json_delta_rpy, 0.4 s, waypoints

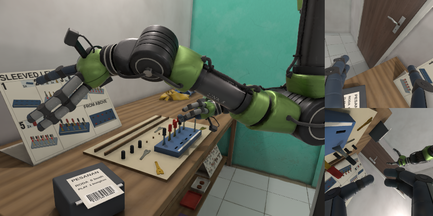R 383 73 143, 43 90 0, -72 34 60, 19, tips 0 -18 130, 12 18 131, -12 18 130. L 509 474 261, 65 57 -50, 75 -58 32, 126, tips 0 75 145, 12 -74 147, -12 -74 147. Base. Camera 109 739 364, 44 -86 -27, -88 -47 4

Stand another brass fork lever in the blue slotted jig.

{"right": {"position": {"x": 6.6, "y": 42.9, "z": -7.3}, "rotation": {"roll": -35.3, "pitch": -10.9, "yaw": 21.0}, "thumb": {"thumb_x": 0.0, "thumb_y": 0.6, "thumb_z": 0.0}, "index": {"index_x": 0.0, "index_y": 0.7, "index_z": 0.0}, "middle": {"middle_x": 0.0, "middle_y": 0.1, "middle_z": -0.1}}, "left": {"position": {"x": 0.2, "y": 0.0, "z": -0.4}, "index": {"index_x": 0.0, "index_y": -0.1, "index_z": 0.0}}, "base": {"forward": 0.2, "left": -0.1, "turn_left": 0.0}}
